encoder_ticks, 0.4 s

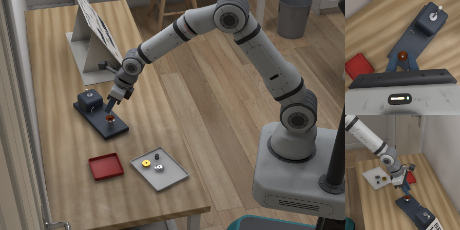R joints 0 32 100 0 23 0, 699 0 108, 43 0 -90, 0 -100 0, 25. Torso joints 438. Camera 166 1500 1356, 16 -76 -63, -98 -21 1
2048,2409,3188,2048,2306,2048,25,438

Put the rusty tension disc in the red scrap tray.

2047,2441,3201,2047,2260,2051,25,438
